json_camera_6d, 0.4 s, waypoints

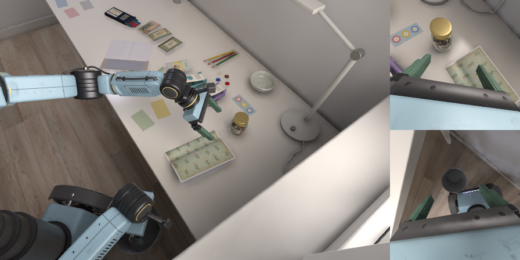R -154 280 722, -4 53 85, -18 83 -53, 110. L 66 -25 810, 63 54 56, -26 83 -50, 110. Camera 758, 4 -53 -85
{"right": {"position": [-0.154, 0.280, 0.722], "rotation": [0.983, 0.173, -0.063, -0.181, 0.831, -0.527], "gripper": 0.110}, "left": {"position": [0.066, -0.025, 0.810], "rotation": [0.735, -0.168, -0.657, -0.258, 0.826, -0.501], "gripper": 0.110}}

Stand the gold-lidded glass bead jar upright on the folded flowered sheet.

{"right": {"position": [-0.154, 0.280, 0.722], "rotation": [0.983, 0.174, -0.063, -0.181, 0.831, -0.527], "gripper": 0.110}, "left": {"position": [0.105, -0.042, 0.811], "rotation": [0.720, -0.461, -0.519, 0.174, 0.844, -0.508], "gripper": 0.110}}
